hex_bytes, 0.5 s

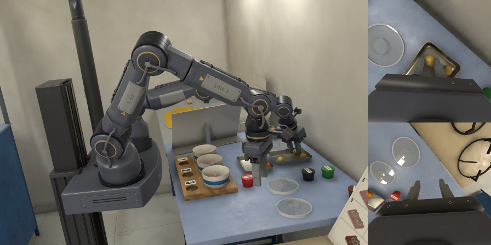R 170 481 953, 1 100 1, -50 1 -87, 49. L 398 599 1391, 24 95 20, 64 0 -77, 24. Base. Camera 1472, -3 29 96, 99 11 0

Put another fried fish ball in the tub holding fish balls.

8008008008008008008D463950A48082471951DCBD800800800
